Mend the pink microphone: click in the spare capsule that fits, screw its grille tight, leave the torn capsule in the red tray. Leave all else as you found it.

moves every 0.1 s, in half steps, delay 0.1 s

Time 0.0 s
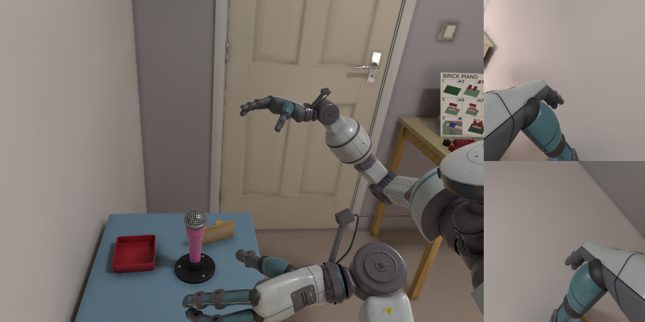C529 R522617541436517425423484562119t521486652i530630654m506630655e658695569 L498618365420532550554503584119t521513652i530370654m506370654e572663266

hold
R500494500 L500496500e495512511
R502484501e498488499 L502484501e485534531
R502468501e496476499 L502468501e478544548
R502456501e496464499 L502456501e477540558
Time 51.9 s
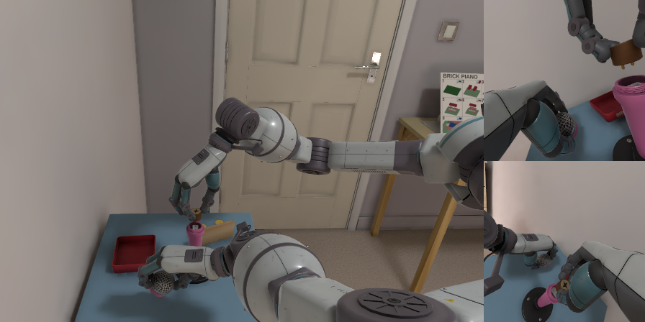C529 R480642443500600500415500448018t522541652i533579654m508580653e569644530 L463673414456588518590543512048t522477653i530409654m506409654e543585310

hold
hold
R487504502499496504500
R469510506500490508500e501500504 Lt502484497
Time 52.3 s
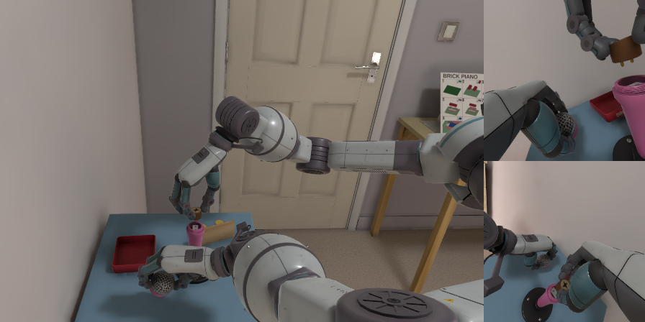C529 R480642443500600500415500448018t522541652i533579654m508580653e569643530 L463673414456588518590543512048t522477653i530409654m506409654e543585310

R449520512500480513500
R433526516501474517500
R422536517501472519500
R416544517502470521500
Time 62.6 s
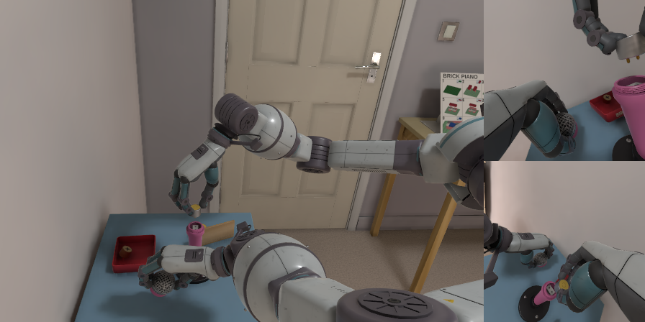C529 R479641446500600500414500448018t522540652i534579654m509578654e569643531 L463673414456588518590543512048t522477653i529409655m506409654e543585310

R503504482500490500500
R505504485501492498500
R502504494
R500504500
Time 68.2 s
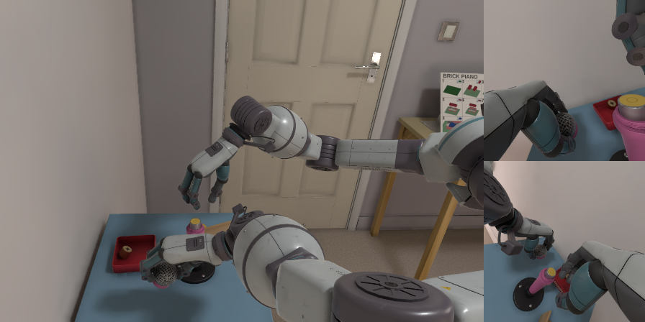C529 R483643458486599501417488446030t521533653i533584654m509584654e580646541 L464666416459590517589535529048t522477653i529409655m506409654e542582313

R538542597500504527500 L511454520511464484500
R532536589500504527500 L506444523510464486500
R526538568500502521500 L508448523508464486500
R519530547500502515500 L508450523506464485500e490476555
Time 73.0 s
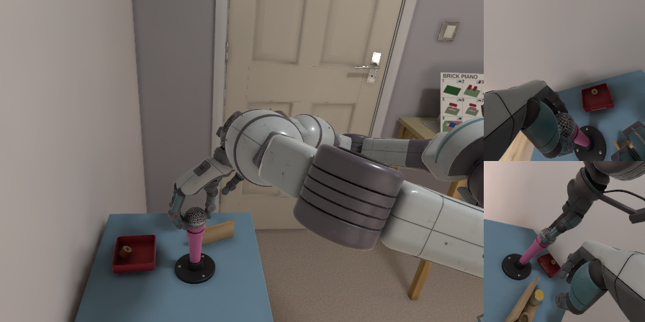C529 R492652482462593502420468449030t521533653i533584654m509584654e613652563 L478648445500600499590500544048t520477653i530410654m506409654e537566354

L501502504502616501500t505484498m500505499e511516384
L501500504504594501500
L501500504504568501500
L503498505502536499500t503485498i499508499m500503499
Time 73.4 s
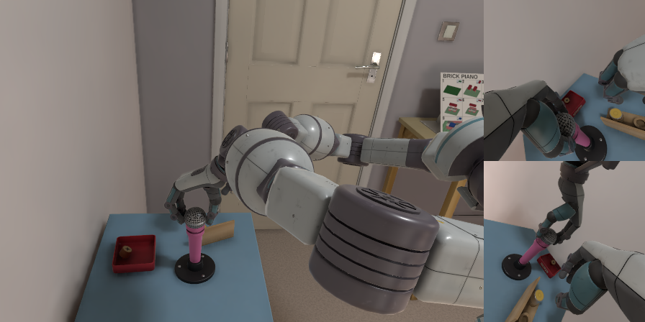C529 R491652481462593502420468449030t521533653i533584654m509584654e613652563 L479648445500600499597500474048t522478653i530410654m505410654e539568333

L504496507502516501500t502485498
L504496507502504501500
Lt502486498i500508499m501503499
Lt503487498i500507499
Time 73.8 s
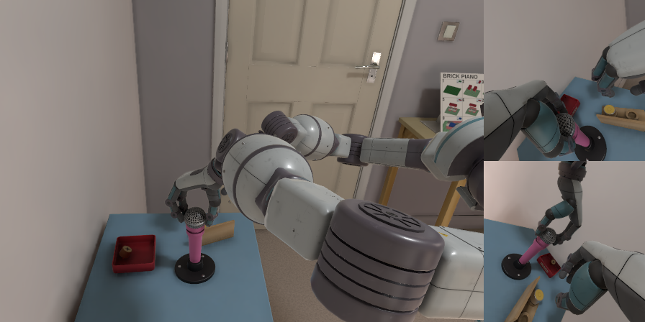C529 R491652481462593502420469449030t521533653i533584654m509584654e613652562 L479647445500600499593500464048t521478653i529409655m505409654e540570328

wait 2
Lt501494499i500504499m500502499
Lt500501500i500501500m500501500
Li500499500m500499500
hold
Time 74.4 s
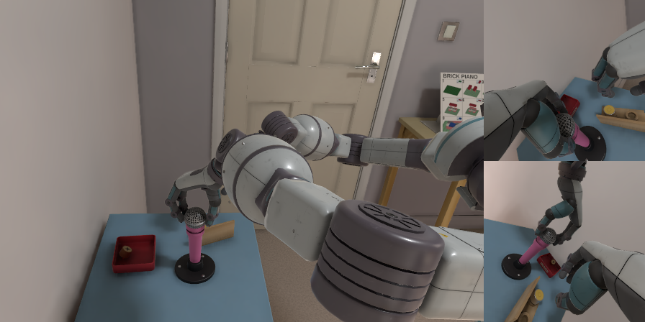C529 R491652482462593502420469449030t521533653i533584654m509584654e613652562 L479647445500600500593500464051t520479653i529409655m505408654e540570328

Lt501500500i500498500m500499500
Lt501501500m500499500
Lt501505500i500495500m500495500
Li500494500m501494500
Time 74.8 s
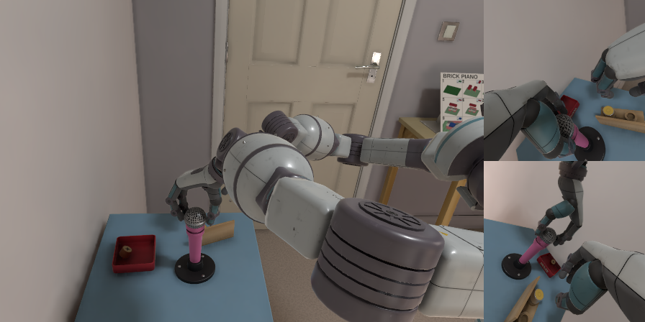C529 R491652482462593502420469449030t521533653i533584654m509584654e613652563 L479647446500600500593500464054t521480653i529407655m505406655e540570328

Lt500502500i500496500
Lt500499500m501499500
L499500498500488500500e502488509
L499500498500468500500
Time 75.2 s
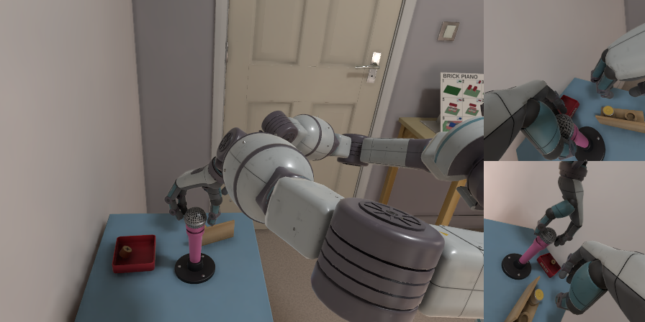C529 R491652482462593502420469449030t521533653i533584654m509584654e613652563 L479647446500600500593500464061t521483653i529402655m506401655e540570328

L498500499500440500500
L498504499500410500500e491480581
L496504499498390499500e491478610
L498502499498382499500
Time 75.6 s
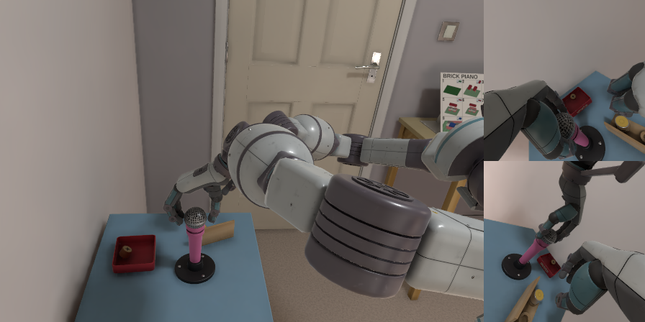C529 R491652481462593502420469449030t521533653i533584654m509584654e613652562 L479647445500600501599500511060t522482653i529402655m506401655e539567337

L498500499498380499500e491502629
L498502499496380501500
L497502497496382501500e495530617
L501504498496382499500e498536612
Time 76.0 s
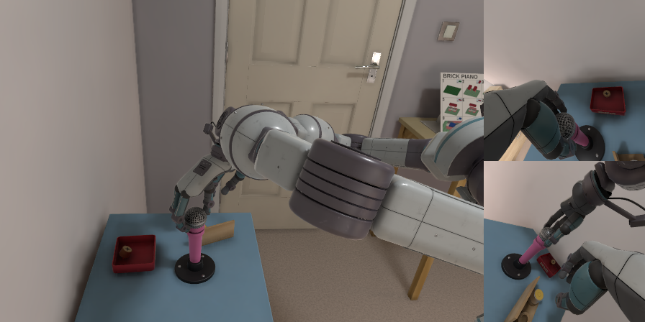C529 R491652482462593502420469449030t521533653i533584654m509584654e613652562 L478647445500600501559499580060t521482653i529402655m506401655e537567360

L499500498498382499500t500496500i501504500m500504500e505526602
L500502500499380498500t500494500i501505500m500505500
L501498498498394499500i500505500m500505500e506528579
L503504497499418498500t500500499i500501500m500501500e510512557
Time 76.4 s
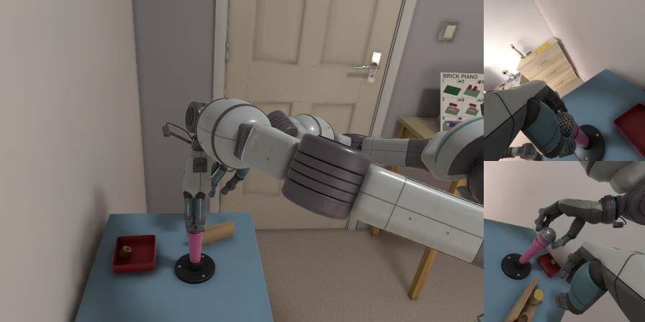C529 R491652482462593502420469449030t521533653i533584654m509584654e613652562 L478647444500600501482499598053t522479654i530405655m506405655e537574379

L502498501498462499500t500494499i500505499m500502499
L502500501499508498500t501485497i500510498m500504498e499508498
L500500500498554499500t502477496i499515497m500507498e491504466
L500500500500590500500t501480496i499514497
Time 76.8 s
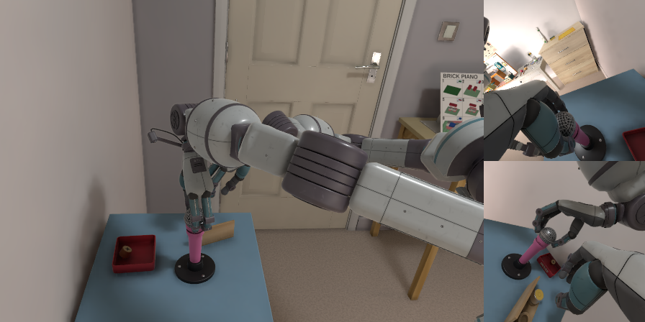C529 R491652482462593502420468449030t521533653i533584654m509584654e613652562 L478648444500600500465500594049t522476653i530407654m506407654e538575386

L499498502500612500500i499515497m500507499e502448430
L501498502500618500500t501482497i500514498m500506499
L501498502500618500500t501483497i500512498
L499498502502618501500t501485498i500511498m501505499
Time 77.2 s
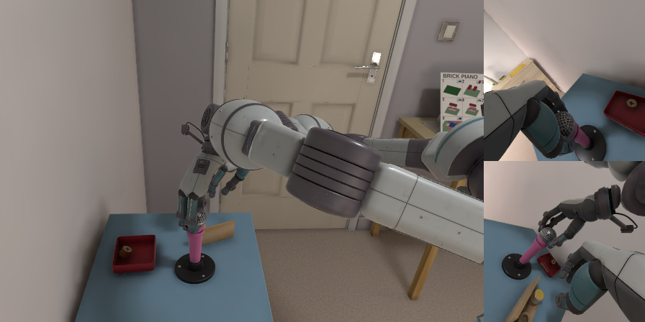C529 R491652482462593502420468449030t521533653i533584654m509584654e613652563 L478648445501600499539500592048t521476653i530408655m505408654e537569373

L500498500502618501500t501487498i500510498m501504499
L500498500502618501500t501489499i500509499e507486379
L501498502502618501500t501489499i499508499m500503500
L501498502502618501500t501490499i499507499e511514372
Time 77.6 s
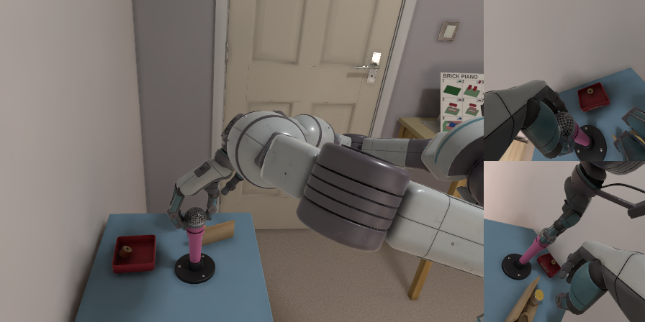C529 R491652482462593502420468449030t521533653i533584654m509584654e613652563 L478648445500600498594500534049t521477653i530408655m506408654e538564352

L500498500504606499500t501495499i500504499m500502499e510524388
L500498500504582499500t501500500i501500500m500500499
hold
L499498502504492501500t499500500i500499500m500499500
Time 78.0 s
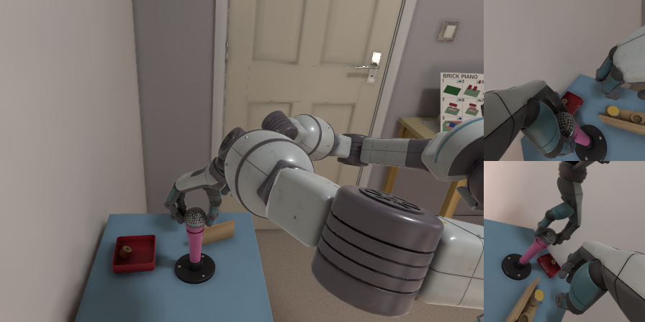C529 R491652481462593502420468449030t521533653i533584654m509584654e613652563 L479648445500600499595500469051t521478653i530407655m505407654e540567331

L499500502502446499500t499500500i500499500m500498500e496484543
L498502501501408498500t500501500i500498500e492476585
L495500503500388500500t501504500i500495500m500496500e491474614
L498500501498380501500t501504499
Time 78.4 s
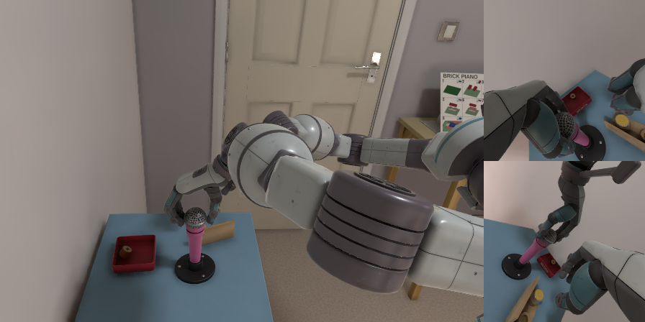C529 R491652482462593502420469449030t521533653i533584654m509584654e613652562 L479648445501600501600499510054t520480653i531406655m505405654e539565337

L498500499498378501500t500503500e491504629
L499502498498378499500t500501500
L498500499498380499500m500499500e495530615
L501502498496380499500i499500500e496542612
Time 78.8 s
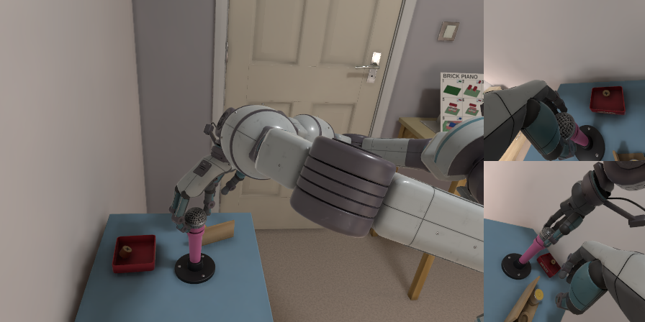C529 R491652482462593502420469449030t521533653i533584654m509584654e613652562 L478648445500600502560498580061t521483653i531402655m505403654e537566360

L500502500496380499500t501496500i499504500m500503500e503538603
L501502498496380499500t500494500i500505500m500504500
L501500498496394499500t500495500i500505500m500504500e508530578
L501502496499418498500t500496500i500501500m500504501e510512559
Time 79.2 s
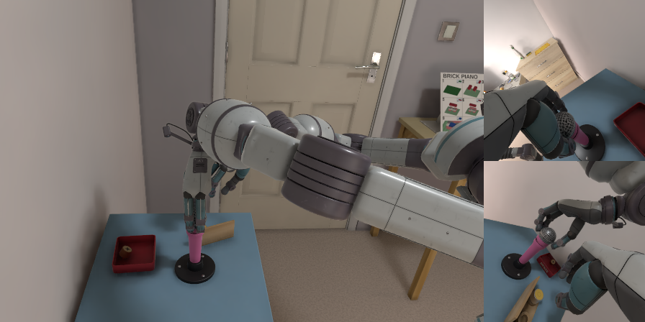C529 R491652482462593502420469449030t521533653i533584654m509584654e613652562 L478648444500600501483499598054t521479653i530405655m505405654e537574379

Lt501496499i500503499m500501500
L502498501498506499500t502484498i500511498m500504499e501504496
L502500501498554499500t503474495i499517497m501507498e491504466
L499500502500590500500t502476495
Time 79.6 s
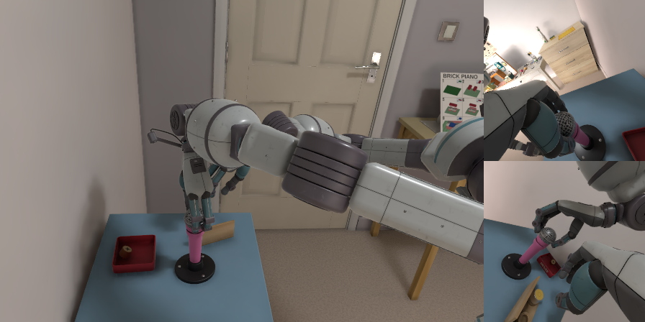C529 R491652482462593502420468449030t521533653i533584654m509584654e613652563 L478648444500600500465500594049t522476653i530407654m505407654e538576386

L499498502500610500500t500477495i499517497m501507498e501450434
L500498500500618500500t500481497i500515498
L500498500500618500500t501484497i500513498m500506499
L500498500502618501500t500486497i500511498m500505499
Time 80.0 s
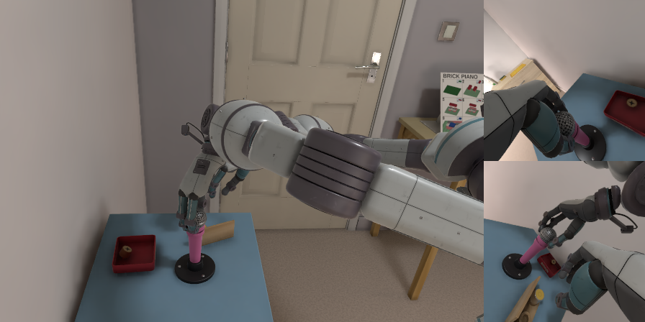C529 R492652482462593502420468449030t521533653i533584654m509584654e613652562 L478648445501600499539500592048t522476653i530407655m506408654e537569374

L500498500502618501500t501488498i500509498m500504499
L499498502502618501500t501490499i500508499m501503499e508484375
L501498502502618501500t501490499i499507499
L501498502502618501500t501490499m500502500e510514374
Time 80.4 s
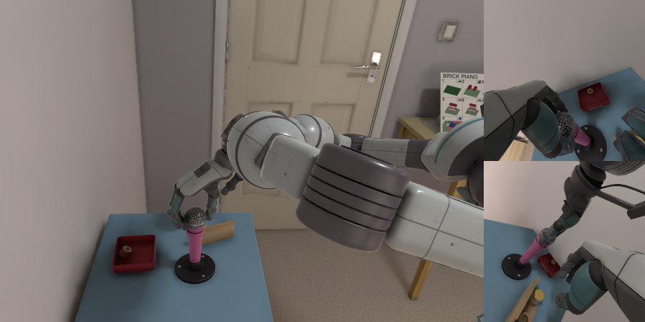C529 R491652481462593502420468449030t521533653i533584654m509584654e613652563 L478648445500600498594500534049t521477653i530408654m506408654e538564352

L500498500504606499500t500495500i500503500m500501500e510524388
L500498500504582499500t500500499i501500500m500501500
Lt500501500m500500499
L498498501504492499500i500499500m500499500
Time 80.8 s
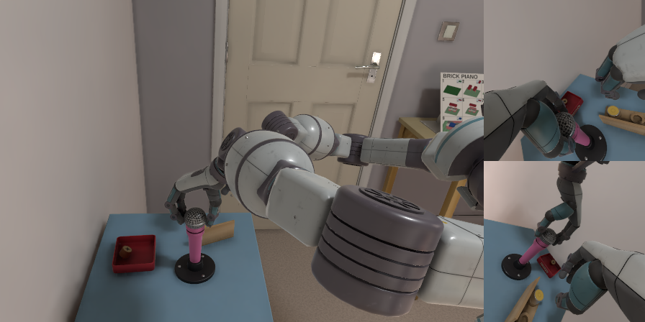C529 R491652481462593502420468449030t521533653i533584654m509584654e614652563 L479648445499600499595500469051t521479653i530407655m505408654e540567331

L499498504502446499500t499500500m500498500e497480545
L498500501500408500500t500501500i500498500m500498500
L497500503500388500500t501503500i500496500m500496500e489480616
L498500501500380500500
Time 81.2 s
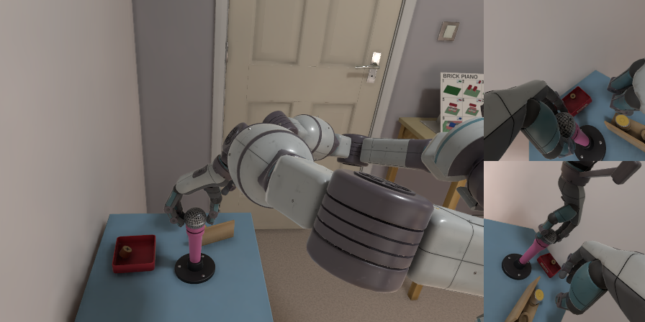C529 R491652482462593502420469449030t521533653i533584654m509584654e613652562 L479648445500600500599500510054t521480653i530405655m505406654e539565337

L498500499498380501500m500497500e492502627
L499502498496380499500
L498500499496380499500e496528618
L501504498496380499500e498538612
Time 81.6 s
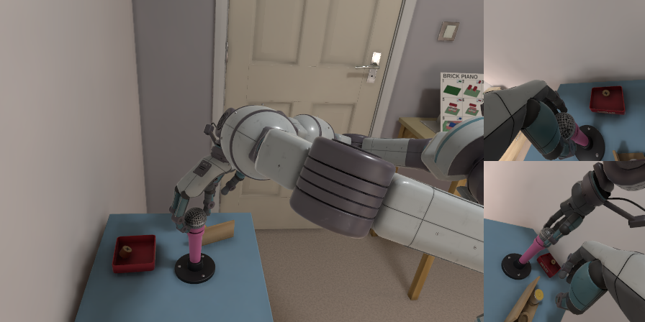C529 R491652482462593502420469449030t521533653i533584654m509584654e613652562 L478648445500600502560498580060t521483653i530403655m505402654e537566360

L501500498496380499500t500495500i499504500m500503500e503536603
L501500498496380499500t500494500i499505500m500505500
L501498498498392499500t500494500i500505500e505534576
L501502498498416499500t500499500i500501500m500499500e509514561
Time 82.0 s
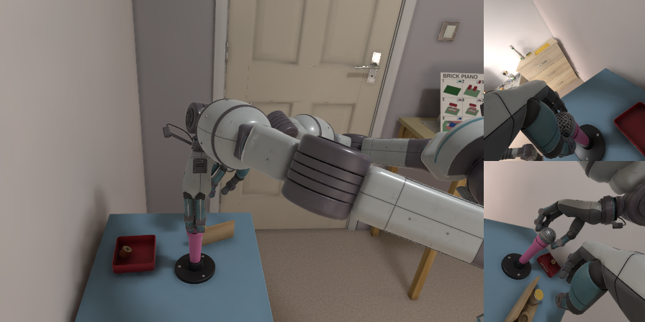C529 R491652482462593502420469449030t521533653i533584654m509584654e613652562 L478648444500600501483499599053t521478653i530406655m505406654e537574379

L501498498498448499500t501491499i500507499m501501500e511496539
Lt502480497i499513498m501505499
L502498501500494500500t502476495i499515497m500508498
L502498501t502479496i499513498m500505499
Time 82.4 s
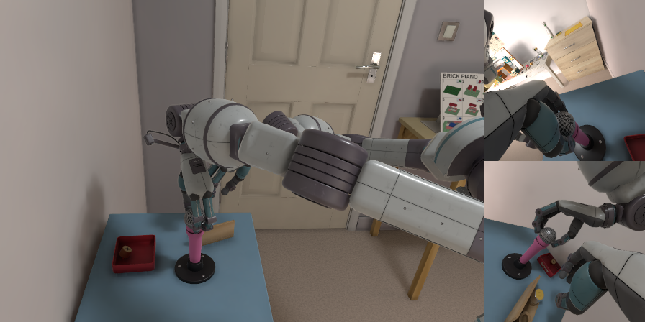C529 R491652482462593502420469449030t521533653i533584654m509584654e613652562 L478648444500600500453500588048t522476653i530408655m506407654e538575387

Lt501481496i500514497m500506499
L502498501500504500500t501486497i500511498m500504499
L502500501501520498500t500488498i500509499e497500491
L502500501501544498500t500490499i499508499m500503500e490508472
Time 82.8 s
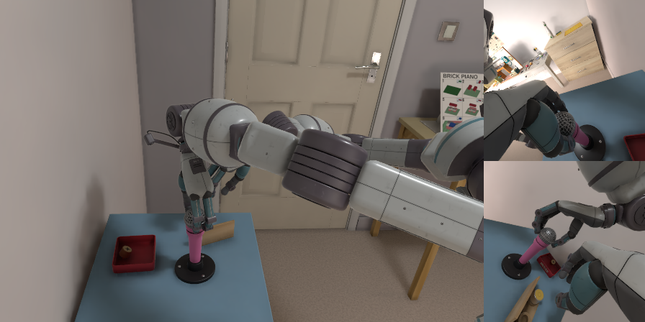C529 R491652482462593502420469449030t521533653i533584654m509584654e613652563 L478648444500600500455500589048t522476653i530408655m506408654e538575387

L500500500500576500500t500491499i499507499m500502500e489494451
L499500502499602502500t499491499e501454442
L501498502499616502500t499492499i500506499m501501500e507430433
L501498502500620500500t500493499
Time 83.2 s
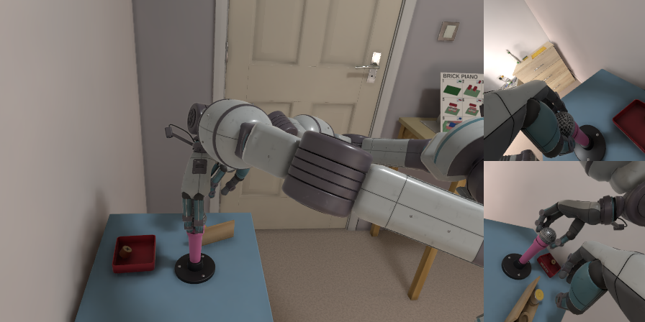C529 R491652482462593502420468449030t521533653i533584654m509584654e613652563 L478648444500600500509500600049t521477653i530408655m505407654e537573379

L501500502500620500500
L500500500502618501500t500494499i500506499
L502498501502618501500t500493499e505480376
L502498501502618501500t501492499
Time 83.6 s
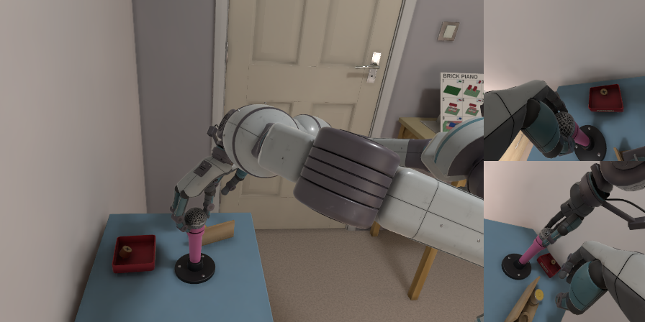C529 R491652482462593502420468449030t521533653i533584654m509584654e613652563 L478648445500600499579500561049t521477653i530408655m506407655e538563361

L502498501502618501500t501490499i499506499m500502499e509506371
L500498500504614499500t501493499i499505499
L500498500504594499500t500498500i500502500m500501500e510522403
L498498499504564499500t500501500i501500500m500499500
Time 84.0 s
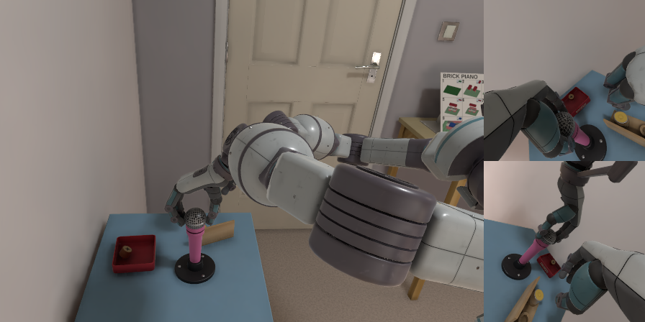C529 R491652482462593502420468449030t521533653i533584654m509584654e614652563 L479648445500600498599500485049t521477653i530408655m506407654e540564338

L499498502502514501500i501499500
L498498501502468499500t499501500i500499500m500498500
L497500503502426499500t499501500i500498500e493480565
L496500501502398501500t500503500i500497500m500497500
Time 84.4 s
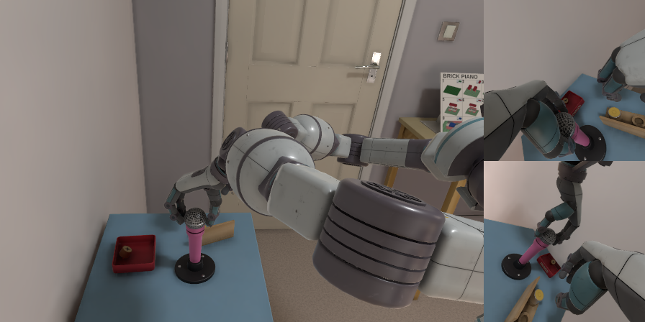C529 R491652482462593502420469449030t521533653i533584654m509584654e613652563 L479648445500600500598500483053t521479653i531406655m506406654e540565332

L498500501499382502500t501504500i500496500m500496500e491482622
L498502501498380499500t501503500
L498500501498380499500e493510629
L499502498498380499500
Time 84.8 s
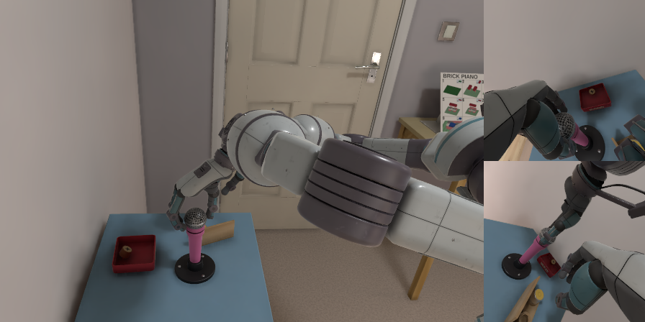C529 R491652482462593502420469449030t521533653i533584654m509584654e613652562 L478648445500600501582499557060t521483653i531402655m506402655e538563352

L499500498496380499500e495538615
L501502498496380499500t500497500i499502500m500502500e499544604
L500500500496380499500t500494500i499505500m500505500e496564591
L501500498498384499500t500494500m500505500e498556579
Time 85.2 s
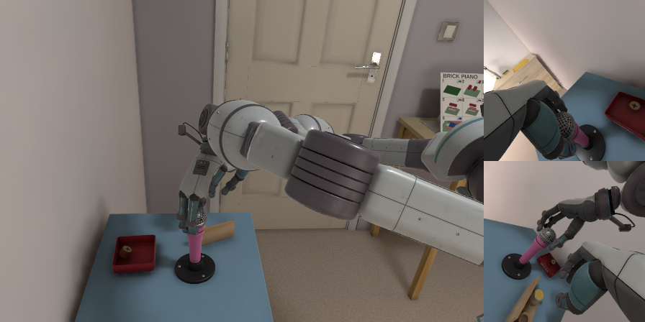C529 R491652482462593502420469449030t521533653i533584654m509584654e613652562 L478648444500600501513499599058t521481653i530403655m506403655e537569373

L501504496499404498500t500495500i500505500m500505500e505528566
L501498498498434499500t500495499i500504499m500501499e512496551
L502498501498484499500t502486498i500510499m500503499e504498520
L502500501498530499500t503478495i500514497m500506498e495508482
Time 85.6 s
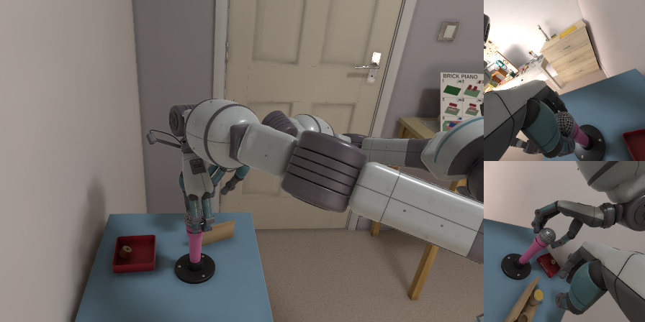C529 R491652482462593502420469449030t521533653i533584654m509584654e613652562 L478649444500600500457500590051t520478653i530407655m506407654e538575386

L502498501500574500500t502480497i500513498m500505499e489494451
L500498500500602500500i499515498m500507499e496464436
L499496502500616500500t500484497i499513498m500505499
L500498500500618500500t501486498i500511498e505444414
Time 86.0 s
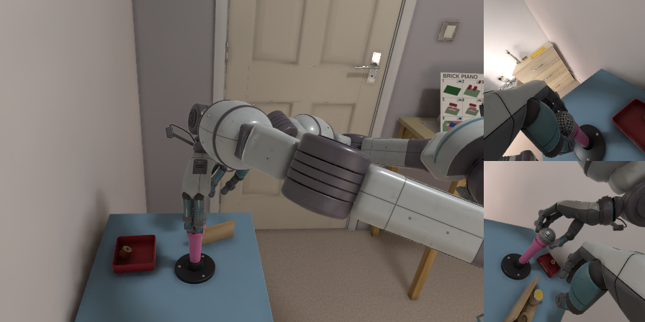C529 R491652482462593502420468449030t521533653i533584654m509584654e613652563 L478649445500600500509500600048t521476653i530407655m505408654e537573379

L499498502500618500500t501489498i500509498m501503499
L499498502502618501500t500491499i500507499m501502500
L499498502502618501500t500492499i500506499
L500498500502618501500t501493499e506498374
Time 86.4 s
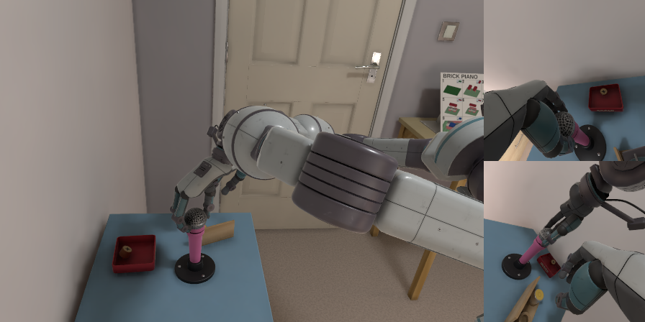C529 R491652482462593502420468449030t521533653i533584654m509584654e613652563 L478649445500600499579500561049t521477653i530407655m506407654e538565361

L502498501502618501500
L502498501502614499500t501494499i500504499m500501499e510520380
L500498500504592499500t500498500i500501500m500501500
L499496502504562499500t499500500i500499500m500499500e508516438
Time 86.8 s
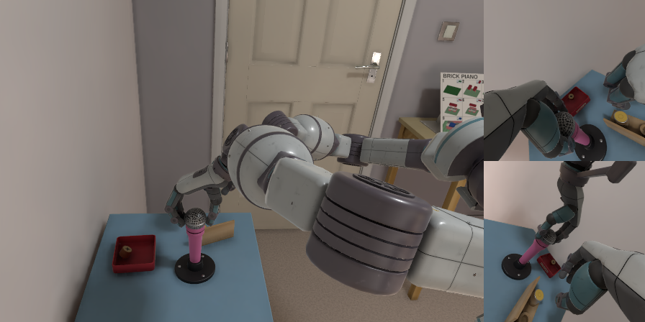C529 R491652481462593502420468449030t521533653i533584654m509584654e613652563 L479649445500600498599500485050t521478653i530407654m506407654e539566337

L499498502504514499500t499500500
L497498503502470499500t499500500i500499500m500499500
L498502501502426499500t500501500i500499500m500498500e493480565
L498500501500398500500t501503500i500497500m500497500
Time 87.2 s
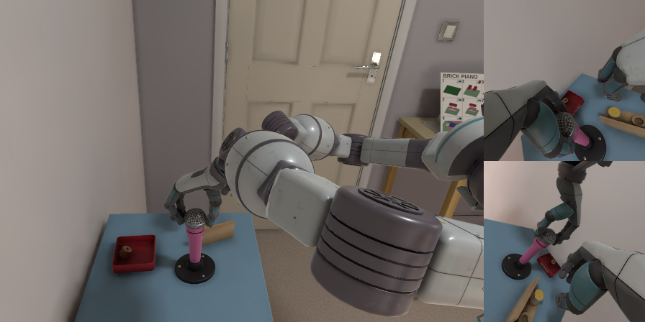C529 R491652482462593502420469449030t521533653i533584654m509584654e613652563 L479648445500600500598500482053t520479653i530406655m506406655e540567332

L498500501499382502500t501505500i500496500m500496500e490484620
L498500501498380501500t500503500
L498500499498380499500t500501500m500498500e491512629
L499502498498380499500
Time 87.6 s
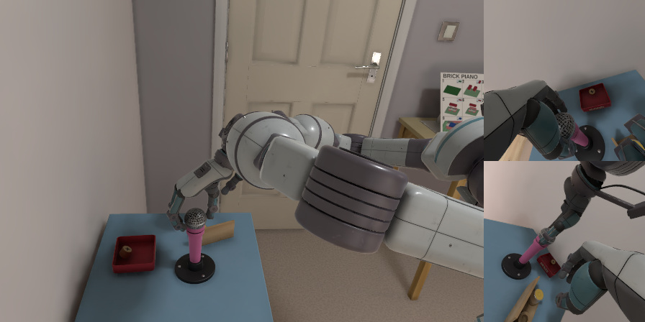C529 R491652482462593502420469449030t521533653i533584654m509584654e613652562 L478648445500600501582499557061t521483653i530402655m506402655e538565351

L499500498496378499500t501499500e497534616
L501502498496378499500t501497500i500502500m500502500e503532611
L500500500496380499500t501494500i500505500m500505500
L502502499496384499500t500495500m500505500e505544583
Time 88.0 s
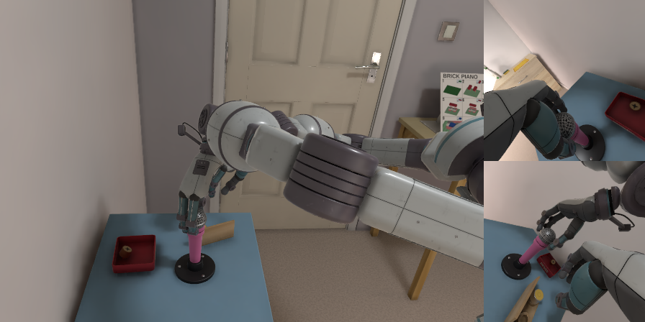C529 R491652482462593502420469449030t521533653i533584654m509584654e613652562 L478648444500600501513499599058t521481653i530403655m506403655e537570373

L501500498499406498500t500496500i500505500m500505500e507524567
L501498498498436499500t500496499m500501499e510506545
L502498501498484499500t502485498i499509499m500504499
L502500501498530499500t502476495i499514497m500507498e494506484
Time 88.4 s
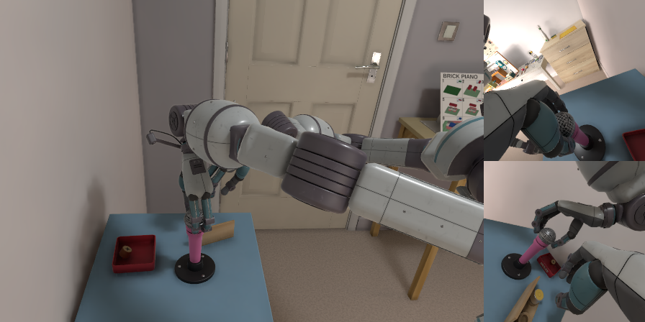C529 R491652482462593502420469449030t521533653i533584654m509584654e613652562 L478649444500600500457500590051t521478653i530407655m506407654e538576386

L501498502500574500500t502479496i499512498e489496451
L500498500500602500500t500481496i500513497m500508498e495468434
L502498501500616500500t500485497i500511498m501507498e503442426
L501498502500618500500t500486498i500510498m501506499
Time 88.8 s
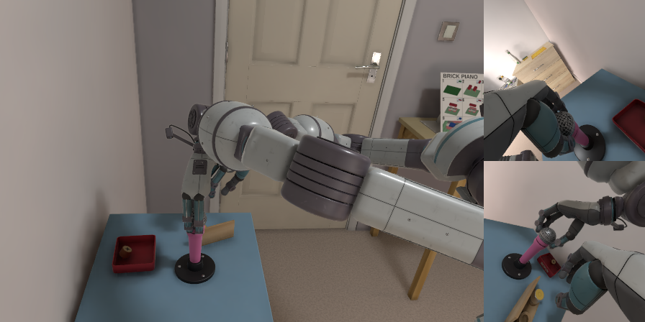C529 R491652482462593502420469449030t521533653i533584654m509584654e613652563 L478649444500600500509500600048t522476653i530408655m505408654e537574379

L501498502500620500500t500488498i500508499m501505499
L499498502502620501500t500489498i499507499
L502498501502620501500t500490499m500505499
L502498501502618501500t501490499i500506499m500504499e506496373
